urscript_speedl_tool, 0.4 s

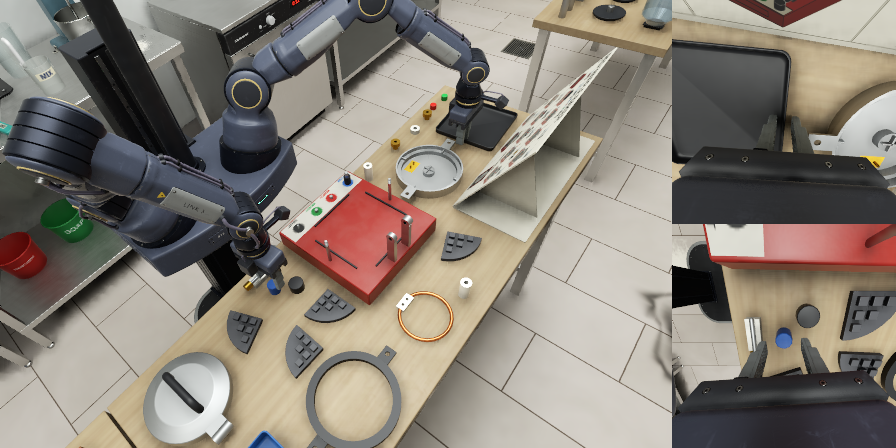R -246 797 493, 0 100 0, 82 0 -58, 48. L 264 833 943, 0 100 0, -61 0 -79, 20. Base. Camera 1692, -9 78 62, 99 12 0

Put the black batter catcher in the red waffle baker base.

speedl(in_tool([0.000, 0.000, 0.000, 0.00, 0.00, 0.00]), a=5) # right
rq_move(143) # right
speedl(in_tool([0.000, 0.001, 0.001, 0.02, 0.00, 0.00]), a=5) # left
rq_move(255) # left
set_base([0.000, 0.000, 0.000])
